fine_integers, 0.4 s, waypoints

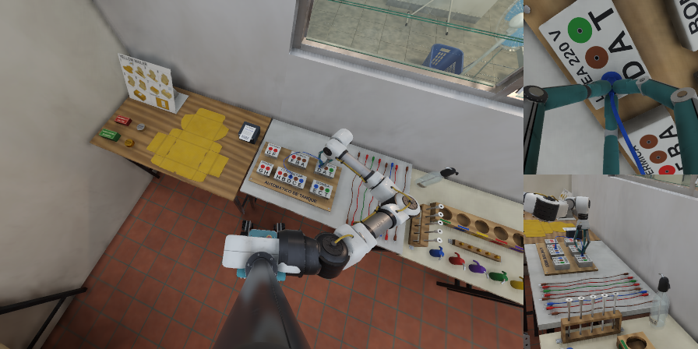R 532 -341 82, 1 0 -100, -21 98 0, 4, tips 0 -6 200, 7 5 201, -8 6 200. Base. Camera 39 -4 1108, 36 3 -93, 8 -100 0
53233,-34084,8223,-3334,31165,-52,352,0,-615,19997,654,524,20052,-827,555,19984,0,0,0

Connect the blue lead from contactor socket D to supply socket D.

53166,-34007,8059,-3336,31236,-30,0,0,52,19717,445,318,19964,-485,148,19867,-8,1,1
